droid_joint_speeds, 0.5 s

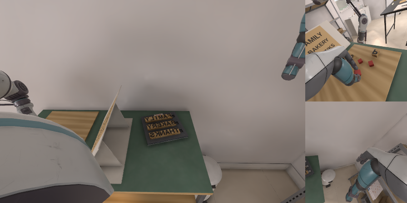R joints 118 20 -64 111 70 -113 81, 597 75 1374, 0 0 -100, 100 0 0, 119, tips 21 -14 152, 30 130 154, 6 130 155. L joints 76 115 -114 72 -30 82 34, 11 843 899, -10 -5 -99, -24 97 -3, 7, tips 21 -39 153, 24 -76 155, 9 -56 79. Torso joints 508. Base. Camera 154 64 1493, 53 60 -60, 75 -66 0

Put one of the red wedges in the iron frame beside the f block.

[-0.01, 0.01, 0.00, 0.00, 0.00, 0.00, 0.00, 0.00, 0.000, 0.000, 0.000, 0.000, 0.000, 0.000, 0.000, 0.000, 0.000, -0.32, -0.53, 0.15, -0.45, -0.25, 0.54, 0.64, 1.00, -0.001, -0.001, -0.002, -0.001, 0.002, 0.000, 0.000, 0.000, 0.000, 0.002, 0.000, 0.000, 0.000]
